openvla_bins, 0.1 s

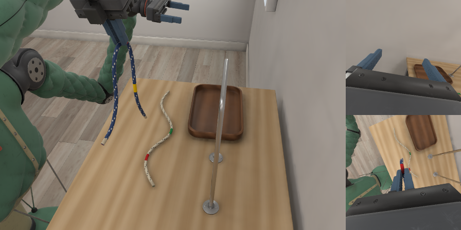R -118 -171 642, 22 54 81, 93 13 -33, 8. L 34 -372 1052, 96 22 -17, -27 64 -72, 110. Camera 1476, -2 -76 -65

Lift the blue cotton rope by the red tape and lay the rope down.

128 128 128 128 128 128 1 128 128 128 128 128 128 255
